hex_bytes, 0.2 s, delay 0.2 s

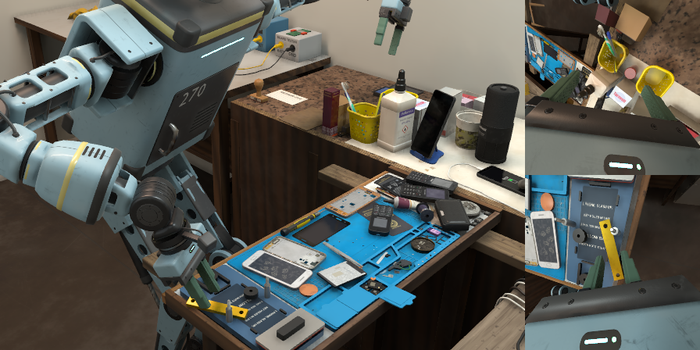R -99 722 894, 40 92 1, -36 17 -92, 30. L 348 510 1724, -25 89 -38, 50 46 74, 110. Base. Camera 1535, 0 47 88, 100 0 0

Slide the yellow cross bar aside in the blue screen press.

800800800800800800B9B800800800800800800000800800800
